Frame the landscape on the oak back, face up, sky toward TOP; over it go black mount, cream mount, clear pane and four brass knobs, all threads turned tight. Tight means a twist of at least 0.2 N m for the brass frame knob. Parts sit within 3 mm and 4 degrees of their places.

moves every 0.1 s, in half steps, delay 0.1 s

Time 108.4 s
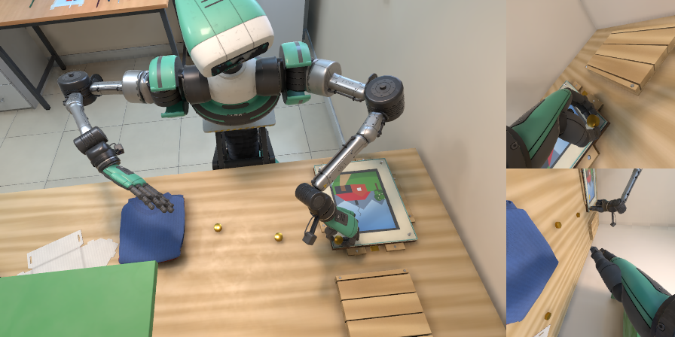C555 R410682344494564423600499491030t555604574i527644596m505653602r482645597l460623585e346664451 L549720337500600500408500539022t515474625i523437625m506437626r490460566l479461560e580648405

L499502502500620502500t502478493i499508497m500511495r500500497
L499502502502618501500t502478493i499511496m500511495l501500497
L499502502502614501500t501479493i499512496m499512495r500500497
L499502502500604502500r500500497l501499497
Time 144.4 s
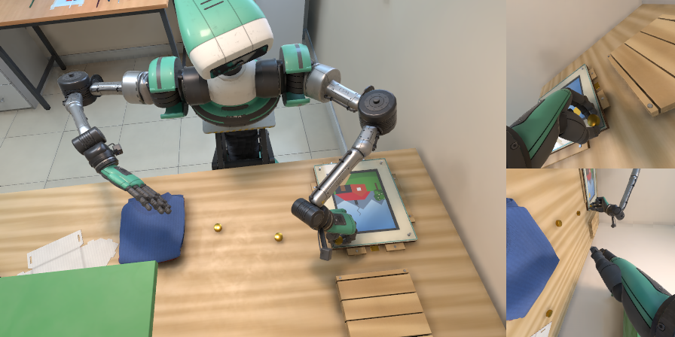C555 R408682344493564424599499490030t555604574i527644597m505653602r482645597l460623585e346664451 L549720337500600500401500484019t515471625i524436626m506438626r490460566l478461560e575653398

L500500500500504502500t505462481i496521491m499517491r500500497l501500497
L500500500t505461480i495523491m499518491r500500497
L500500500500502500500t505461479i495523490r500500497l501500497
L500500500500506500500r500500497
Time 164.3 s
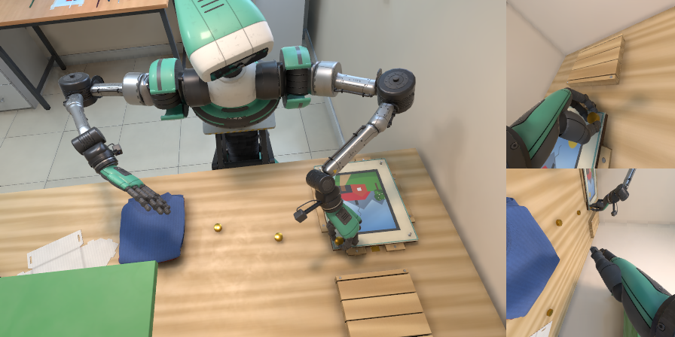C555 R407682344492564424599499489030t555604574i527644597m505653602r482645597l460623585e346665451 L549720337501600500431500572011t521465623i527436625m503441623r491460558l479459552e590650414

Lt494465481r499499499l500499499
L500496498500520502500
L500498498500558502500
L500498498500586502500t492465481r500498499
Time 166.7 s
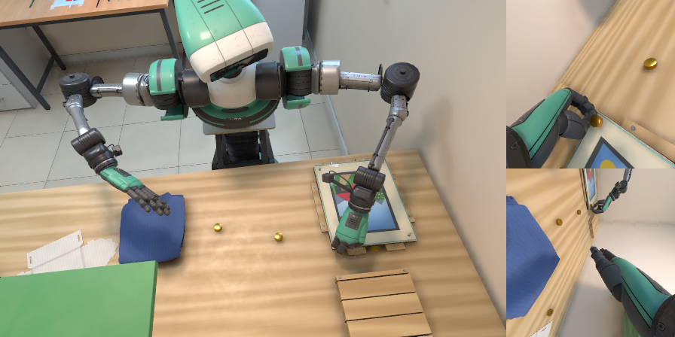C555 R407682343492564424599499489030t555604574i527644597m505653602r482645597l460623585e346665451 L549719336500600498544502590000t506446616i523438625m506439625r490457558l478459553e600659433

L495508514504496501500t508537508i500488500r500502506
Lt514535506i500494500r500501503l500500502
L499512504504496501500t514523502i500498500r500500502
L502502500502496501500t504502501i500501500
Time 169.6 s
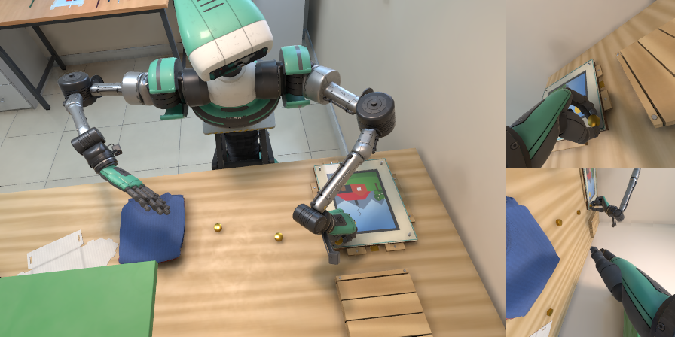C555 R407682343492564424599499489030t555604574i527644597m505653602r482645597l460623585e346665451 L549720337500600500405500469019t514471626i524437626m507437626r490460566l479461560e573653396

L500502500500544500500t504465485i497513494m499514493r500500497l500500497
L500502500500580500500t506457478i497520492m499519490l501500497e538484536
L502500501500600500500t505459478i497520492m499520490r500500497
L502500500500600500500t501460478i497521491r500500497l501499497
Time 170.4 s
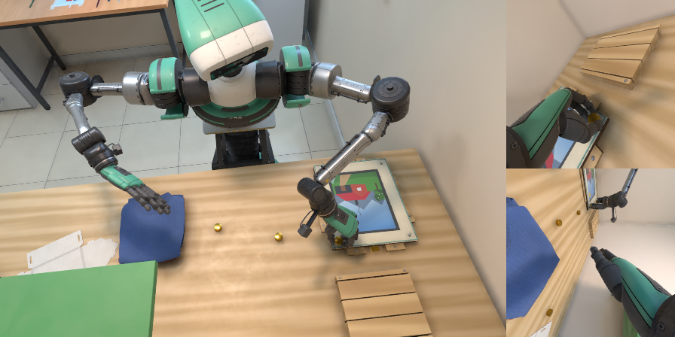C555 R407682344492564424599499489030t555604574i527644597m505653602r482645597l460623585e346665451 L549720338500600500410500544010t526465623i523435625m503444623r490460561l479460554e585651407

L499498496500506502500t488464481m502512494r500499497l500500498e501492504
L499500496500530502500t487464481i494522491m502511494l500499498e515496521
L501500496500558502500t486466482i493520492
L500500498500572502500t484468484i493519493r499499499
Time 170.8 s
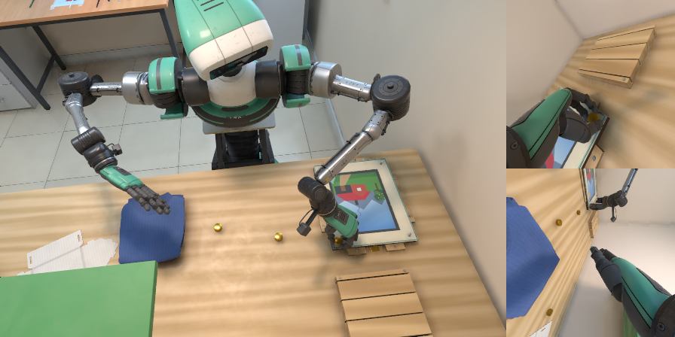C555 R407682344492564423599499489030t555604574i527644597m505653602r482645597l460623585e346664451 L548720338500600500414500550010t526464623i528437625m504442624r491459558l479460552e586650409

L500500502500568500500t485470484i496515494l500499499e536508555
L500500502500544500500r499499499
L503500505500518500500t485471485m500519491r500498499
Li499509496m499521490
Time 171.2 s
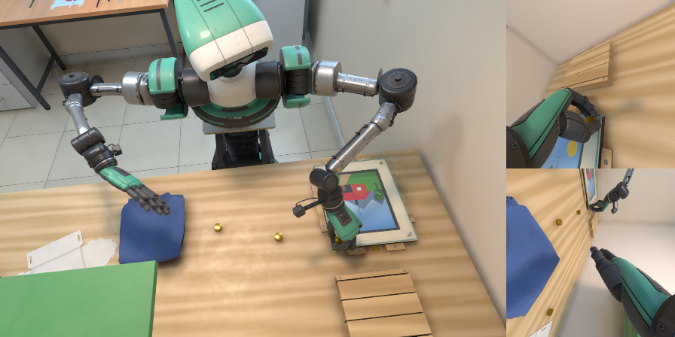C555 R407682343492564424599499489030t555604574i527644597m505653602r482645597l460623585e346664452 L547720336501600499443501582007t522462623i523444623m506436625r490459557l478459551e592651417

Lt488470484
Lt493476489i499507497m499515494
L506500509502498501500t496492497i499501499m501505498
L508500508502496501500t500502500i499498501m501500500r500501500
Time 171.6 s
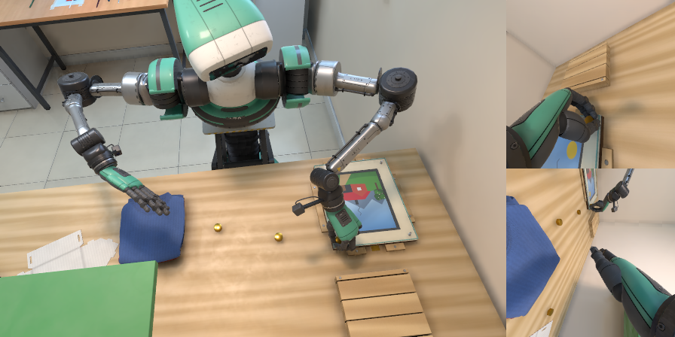C555 R407682343492564424599499489030t555604574i527644597m505653602r482645597l460623585e346664452 L547720336501600499445502584005t521461622i523446622m505436625r490457556l478458551e592652418

L508500508502494501500t499503500i499498500m501500500
Lt499503500i499498500m501500500
L508502506502494501500t498503500m501499499
Lt497509501i500494501m501496500r500500501l500501501
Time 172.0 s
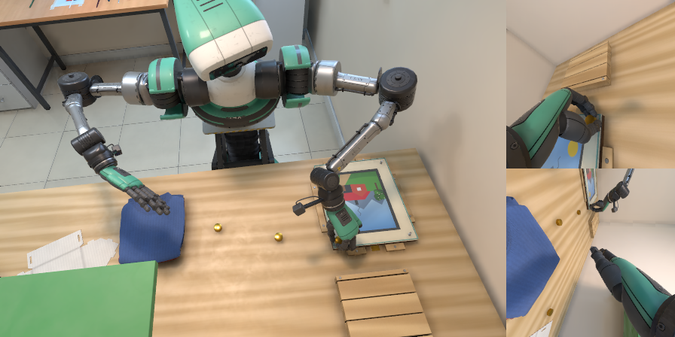C555 R407682343492564424599499489030t555604574i527644597m505653602r482645597l460623585e346664451 L547720337500600499444501583012t523464623i523441623m507433626r490458556l478458551e592652418

L507502504500494500500t494517501i500485501m500490499r500501502l500501503
L507500504500494500500t494517501i500480501m499488499r500501506l500502506
L503494503t495511501m499488500r500501504
L500484500i500496501m499496500l500501503
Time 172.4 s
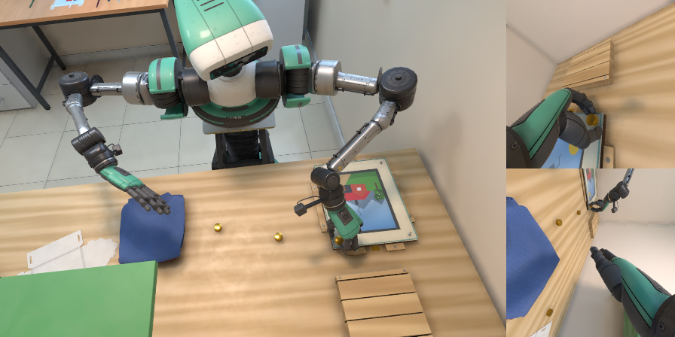C555 R407682343492564424599499489030t555604574i527644597m505653602r482645597l460623585e346664451 L549720337500600500441500581038t518478624i523427625m507424625r490459559l478460553e592652418

L498470500i500503501m500503501r500500502l501500502
L496458501m500505500
L486450503492500500500r500500502l501500502
L470448505484500500500r500500502l500500502
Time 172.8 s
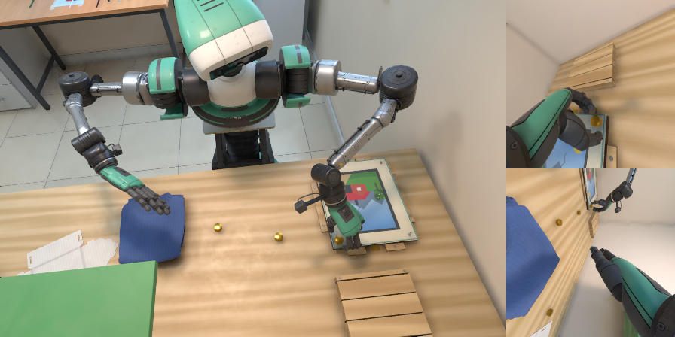C555 R407682343492564424599499489030t555604574i527644597m505653602r482645597l460623585e346664451 L548715337500600499441500581045t515483624i523424625m506422625r490459562l479461557e593651419

L447448509473502498500m500501500r500500502e499484502
L429452511465502498500r500500502e489478490
L415462513469502499500
L406474513479502499500r500501501
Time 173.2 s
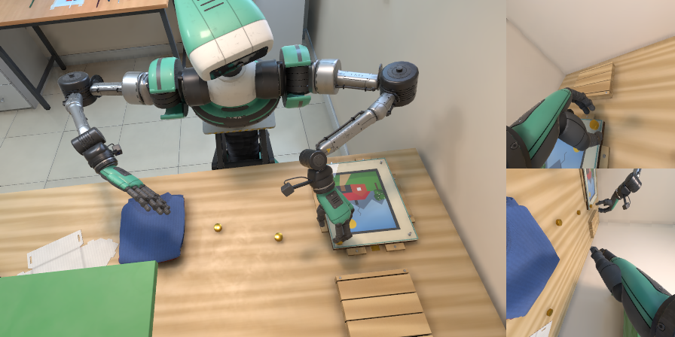C555 R407682343492564424599499489030t555604574i527644597m505653602r482645597l460623585e346664451 L538704339500598481442515580044t515483624i523424626m506424625r490459565l478461559e592648419

L403490507500504500500
L404506505519504502500e431472428
L412522503533504500500e430474433
L424532502535502500500
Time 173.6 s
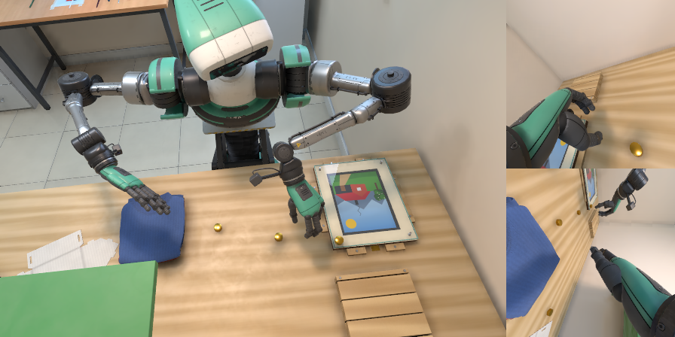C555 R407682343492564424599499489030t555604574i527644597m505653602r482645597l460623585e346664451 L519702341499598479443517581043t515483624i523424626m506424625r490460566l479461559e581642407

L447538501527502502500
L469542501517502502500
L488534501
L496524501502500500500
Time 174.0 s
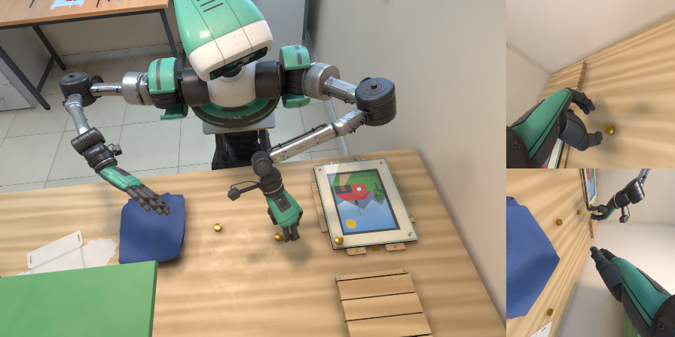C555 R407682343492564424599499489030t555604574i527644597m505653602r482645597l460623585e346665451 L507710342500600499445501583043t515483624i523424626m506424625r490460566l479461559e570643397

hold
hold
L502500500
hold
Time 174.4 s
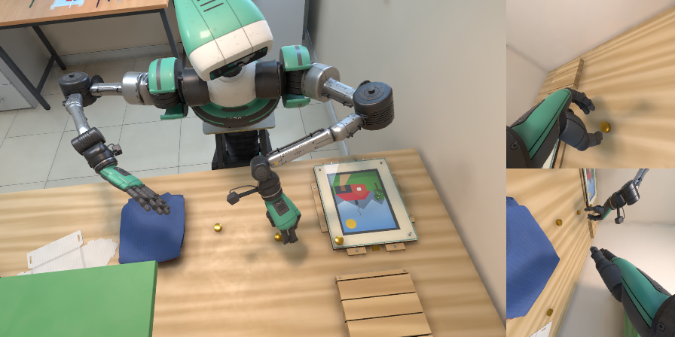C555 R407682343492564424599499489030t555604574i527644597m505653602r482645597l460623585e346665451 L506713343500600500445500583043t515483624i523424626m506424625r490460566l479461559e569644396

hold
hold
L498518507
L496536509
L496544509e494512491
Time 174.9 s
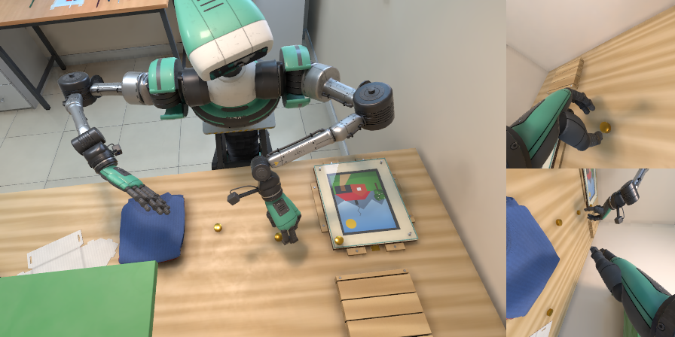C555 R407682343492564424599499489030t555604574i527644597m505653602r482645597l460623585e346665451 L506714343500600500445500583043t515483624i523424626m506424625r490460566l479461559e569645395

L497540505500502500500
L499534502
L500530502
L500524502
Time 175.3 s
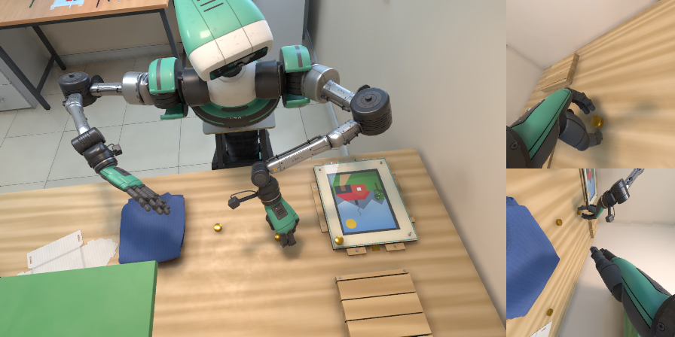C555 R407682343492564424599499489030t555604574i527644597m505653602r482645597l460623585e346665451 L505723344500600500445500584043t515483624i523424626m506424625r490460566l479461559e568648394

L500518500
Lt500499500
Li501500500
Li501500500
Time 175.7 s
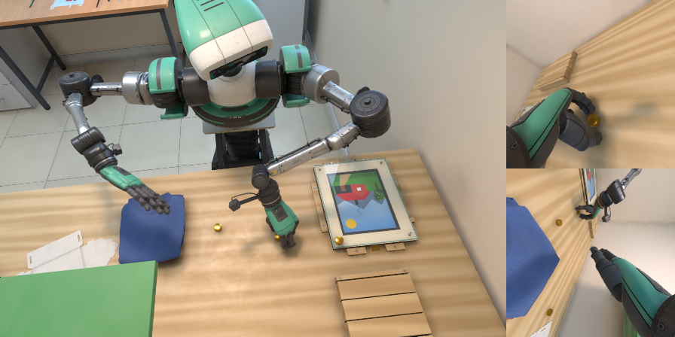C555 R407682344492564423599499489030t555604574i527644597m505653602r482645597l460623585e346664451 L505726344499600499445500584043t515483624i523424626m506424625r490460566l479461559e568649393

hold
Lt501497500i500503500m500502500
L499502502t501495500i500505500m500505500
L497496503
Lt500495500i500506500m500505500
L498496500t500496500i500505500m500505500
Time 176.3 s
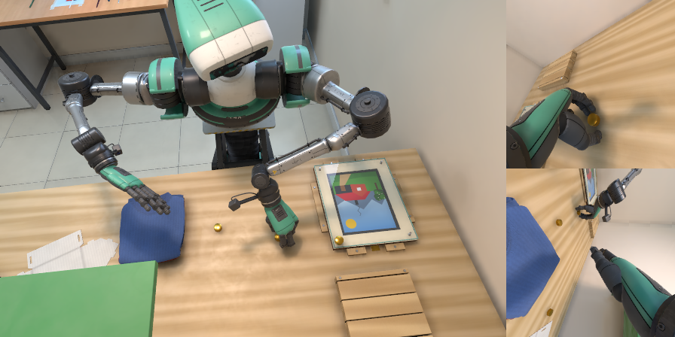C555 R407682343492564424599499489030t555604574i527644597m505653602r482645597l460623585e346665451 L505725344499600500445500584036t515479624i524428625m506428625r490460566l479461559e568649393

Lt500496500i500505500m500505500
Lt500496500i500506500m500505500
Lt500496500i500506500m500505500
Lt500496500i500506500m500505500
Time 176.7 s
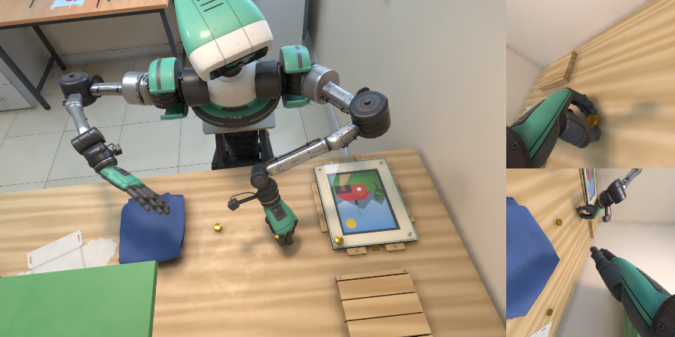C555 R407682343492564424599499489030t555604574i527644597m505653602r482645597l460623585e346665451 L505725344500600500445500584026t515475624i524434626m506434625r490460566l479461559e568649393

Lt500496500i500506500m500505500
Lt500499500i500501500m501500500
Lt500491498i499504499m500503499
L500498500t501483495i498507497m500506497r500500497l500500497
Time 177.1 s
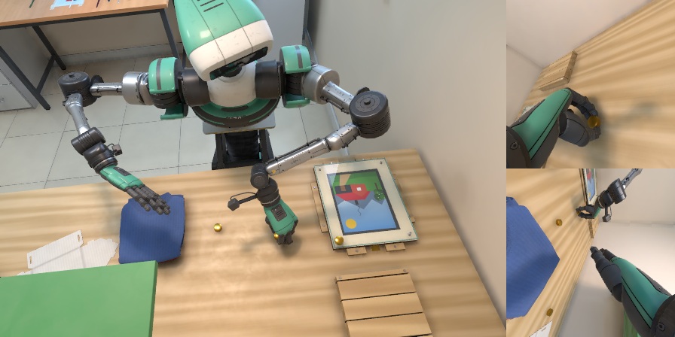C555 R407682343492564424599499489030t555604574i527644597m505653602r482645597l460623585e346665451 L505725344500600500445500584020t515474625i524439626m506438626r490460566l479461559e568649393

L500490500t502478493i498511496m499510496l501500497
L500480500m499510495r500500497
L502466501t502479493i498512496m499512495r500500497l501499498
L506452501498498500500r500500497l501499498e510474514
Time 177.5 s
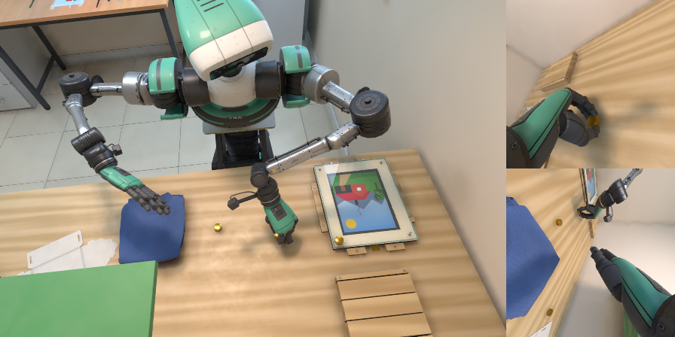C555 R407682343492564424599499489030t555604574i527644597m505653602r482645597l460623585e346665451 L505723344500600500445500584017t515470624i524439626m506438625r490460563l479461556e568648393

L521444501490490502500m500511496l500500498
L540444503480482503500m500510496r500500497l500500498
L565448507467472506500
L582450509456464507500r500499497l500499498e552494551
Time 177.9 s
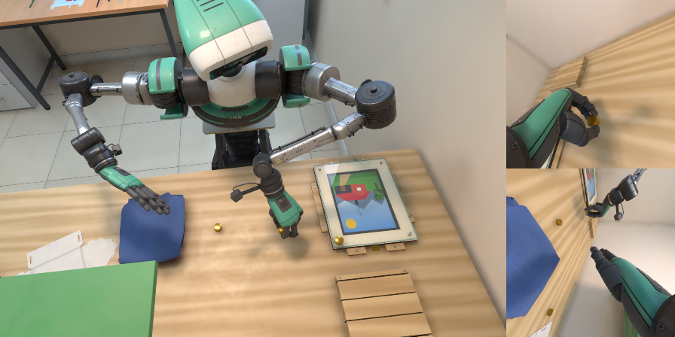C555 R407682343492564424599499489030t555604574i527644597m505653602r482645597l460623585e346664451 L508714344499600495441503581016t515470624i524440625m506439625r491460560l479460554e572644398

L593452508452458508500e553498555
L595452508450458508500
L595454508450458508500r499499499l500499499
L594456506450456508500
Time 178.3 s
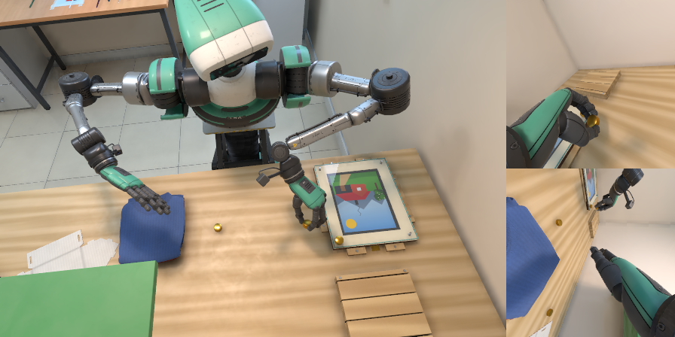C555 R407682343492564424599499489030t555604574i527644597m505653602r482645597l460623585e346665451 L528702344499591460419523555016t515470624i524440626m506439625r491459557l479459552e584644409

L594458504452456508500e531516542
L594464504461456508500r500498499e526516537
L593476502478456510500e520514532
L595494499498454515500e517510527
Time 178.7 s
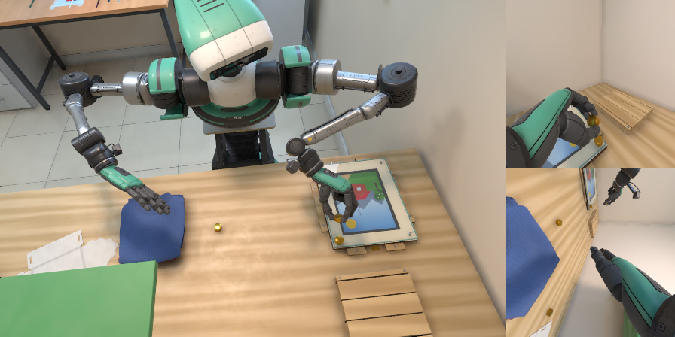C555 R407682343492564424599499489030t555604574i527644597m505653602r482645597l460623585e346665451 L548692343510574433406529518016t515470624i524440626m506439625r490458556l478458551e592649419

L596512497518454522500e511508520
L596520495531456527500e505504511
L596524495540458529500
L598526495542458529500
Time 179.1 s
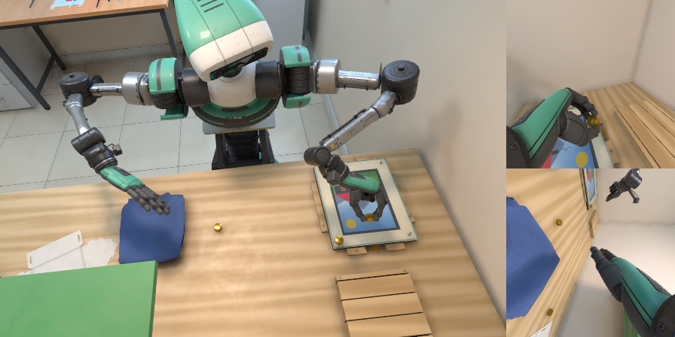C555 R407682343492564424599499489030t555604574i527644597m505653602r482645597l460623585e346665451 L569694343519581445402515488016t515470624i524440626m506439625r490457556l478458551e595650424

L598528495542458529500
L597530493540458529500
L593532494537460526500e479496458
L585536496532464523500
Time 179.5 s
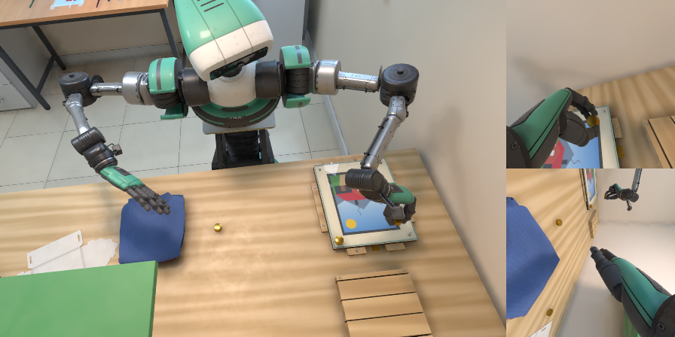C555 R407682343492564424599499489030t555604574i527644597m505653602r482645597l460623585e346665451 L589701342511597479408502461016t515470624i524440626m506439625r490457556l478458551e593651420

L563538497525472517500
L541544498515482511500
L520536499507492504500
L508526500
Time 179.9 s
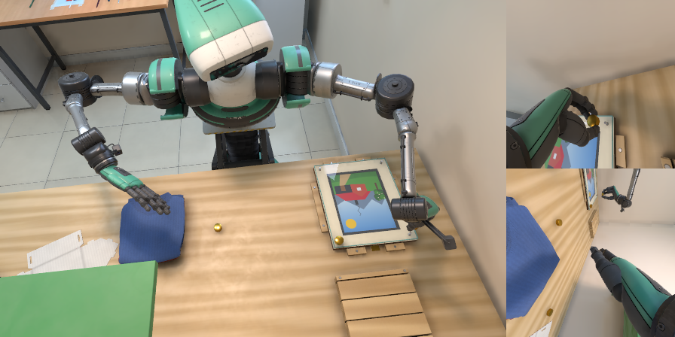C555 R407682343492564424599499489030t555604574i527644597m505653602r482645597l460623585e346665451 L602710341500600499418500443016t515470624i524440626m506439625r490457556l478458551e588653411

L500512502
hold
hold
hold
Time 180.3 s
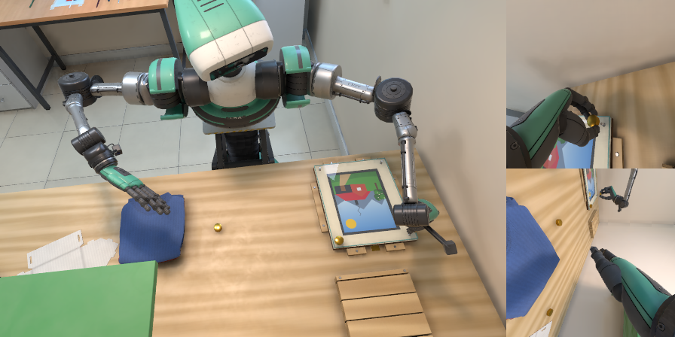C555 R407682343492564424599499489030t555604574i527644597m505653602r482645597l460623585e346665451 L603713341500600501418500442016t515470624i524440626m506439625r490457556l478458551e588655411

L506510499500500498500
L509520496
L507522496
L504516499498500500500
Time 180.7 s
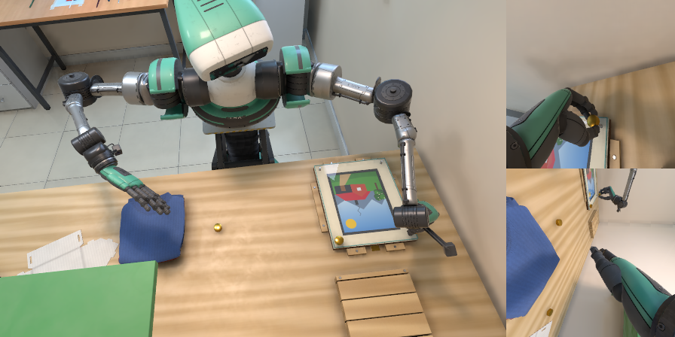C555 R407682343492564424599499489030t555604574i527644597m505653602r482645597l460623585e346665451 L604716341500600500418501442016t515470624i524440626m506439625r490457556l478458551e588655410

L500512500
L500512500
hold
hold
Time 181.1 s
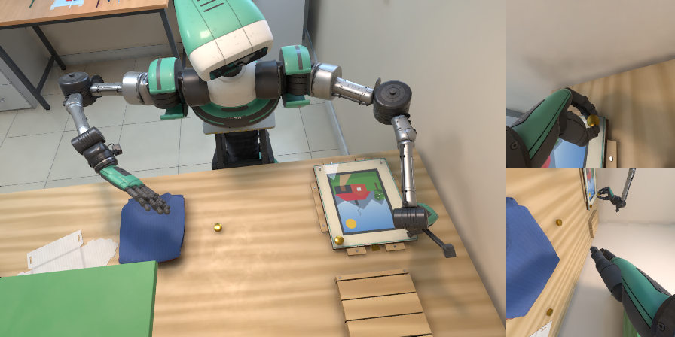C555 R407682344492564423599499489030t555604574i527644597m505653602r482645597l460623585e346665451 L604718341500600499418500442016t515470624i524440626m506439625r490457556l478458551e588657410

L500506500
Lt502481494i497513495
hold
L494504501
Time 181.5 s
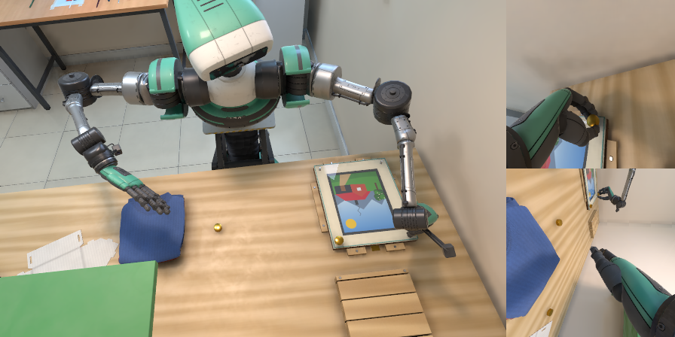C555 R407682344492564424599499489030t555604574i527644597m505653602r482645597l460623585e346665451 L604718341500600499418500442016t515470624i524440625m506439625r490457556l478458551e588657410

L490504500
L490504500
L492506502
L497506503
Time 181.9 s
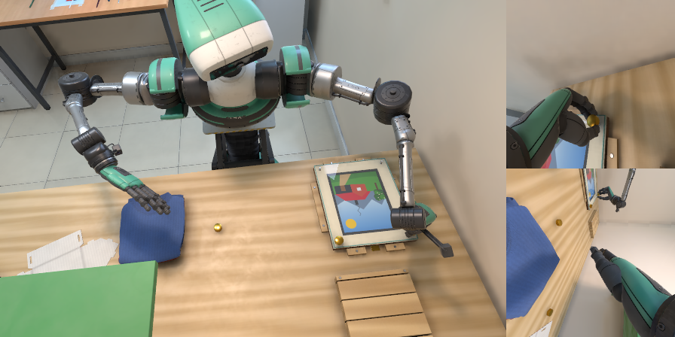C555 R407682344492564424599499489030t555604574i527644597m505653602r482645597l460623585e346665451 L603718341500600499418500442016t515470624i524440625m505439625r490457556l478458551e588657410

L501502504
L503498505
L505498503
L504498499t500479493i498512496m500507497
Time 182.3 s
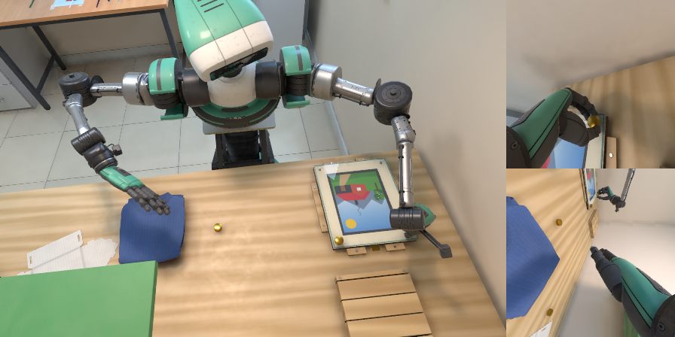C555 R407682343492564424599499489030t555604574i527644597m505653602r482645597l460623585e346665451 L603719341500600499418500442016t516472624i523440625m505441624r490457556l478458551e588657410

L503498495
L499498496
L498498499
L498500500
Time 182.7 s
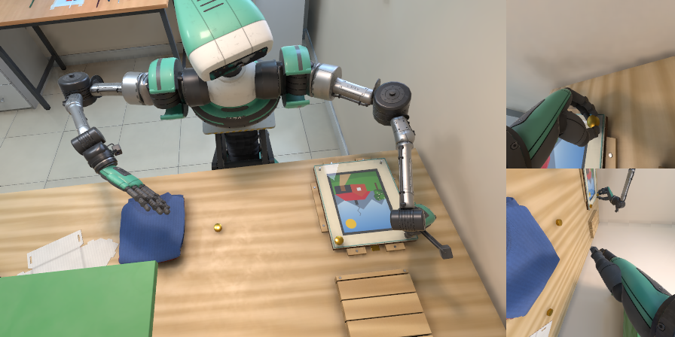C555 R407682343492564424599499489030t555604574i527644597m505653602r482645597l460623585e346665451 L603719340500600500418500442016t515471624i524441625m505440625r490457556l478458551e588657410

L500504502
L501504504
hold
hold
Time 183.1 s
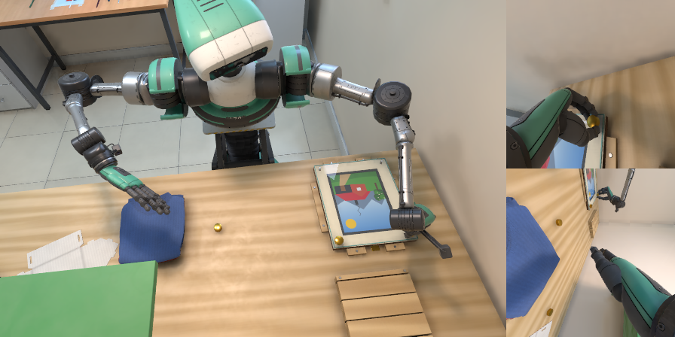C555 R407682343492564424599499489030t555604574i527644597m505653602r482645597l460623585e346665451 L603719341500600499418500442016t515471624i524441625m505440625r490457556l478458551e588657410

L502504500500544500500e519492528
L501504498502588501500
L500504500502610501500
L500506500500612502500e546508596
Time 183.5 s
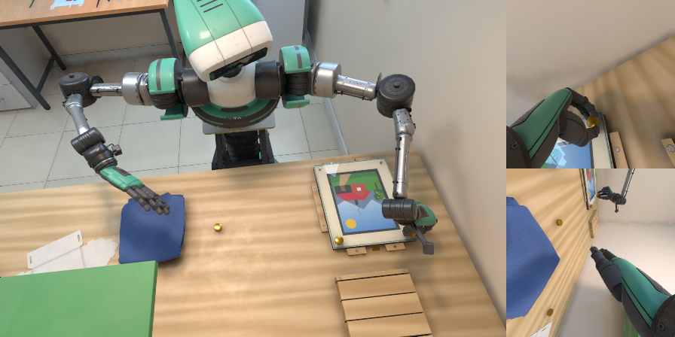C555 R407682344492564424599499489030t555604574i527644597m505653602r482645597l460623585e346665451 L603719340500600500402500478016t514471624i524441625m505440625r490457556l478458551e592656416

L500506500500614502500
L499506502502614501500
L499508502502614501500
L499508502500612502500
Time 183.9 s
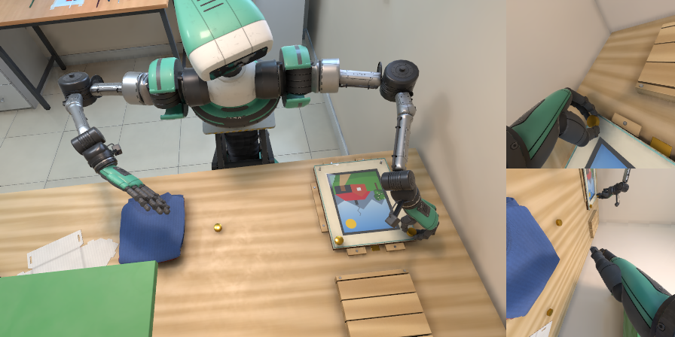C555 R407682344492564424599499489030t555604574i527644597m505653602r482645597l460623585e346665451 L603719340500600500417500556016t515471624i524441625m505440625r490457556l478458551e600660435

L499508504500606502500
L499510504500600502500
L501510504500594502500
L501508504500590502500
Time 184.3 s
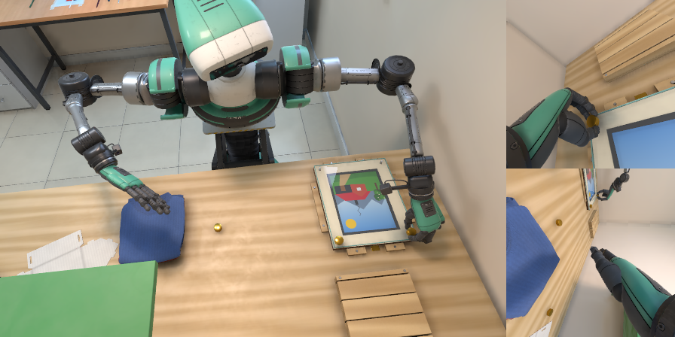C555 R407682344492564424599499489030t555604574i527644597m505653602r482645597l460623585e346665451 L602719340501600500477500597016t514471624i524441625m505439625r490457556l478458551e603665448

L501508504500590502500
L503508503500592502500
L503508505502594501500
L503506505502602500500
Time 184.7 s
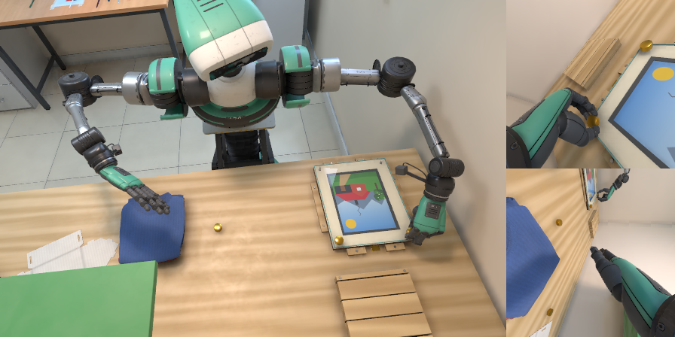C555 R407682344492564424599499489030t555604574i527644597m505653602r482645597l460623585e346665451 L602719340500600500541500591016t515471624i524440625m505439625r490457556l478458551e602664445

L503506503500596500500e481486416
L502504501500558502500
L502504501500522502500
hold
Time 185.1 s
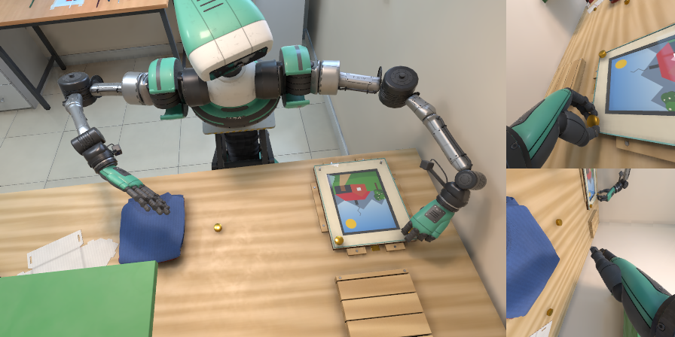C555 R407682343492564424599499489030t555604574i527644597m505653602r482645597l460623585e346665451 L602719340500600499581501559016t515471624i524440625m505439625r490457556l478458551e599662431

hold
L503506503501498498500t501487496i498508497m501506498
L503506503501490498500t500497499i500502499m500501499
L502504501501454498500t500501500i500499500m500499500
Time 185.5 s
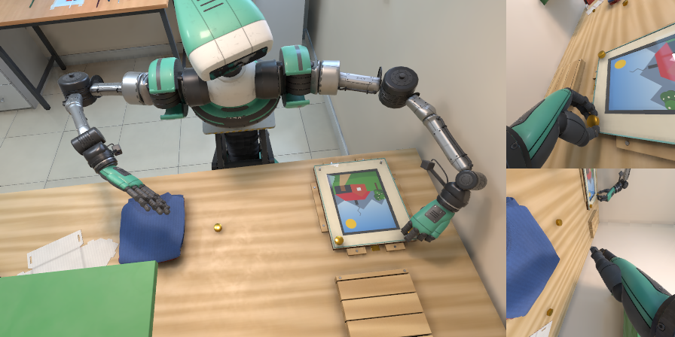C555 R407682343492564424599499489030t555604574i527644597m505653602r482645597l460623585e346665451 L602719341500600499581501559016t515471624i524440625m506439625r490457556l478458551e599662431

L502502501502416500500t500501500i500499500m500499500
L500498502500402500500t500502500i499498500m500498500
L500496502498406500500t500502500i499498500m500498500
L500498500498410499500t500504500i499493500m500496500r500501502l500501501
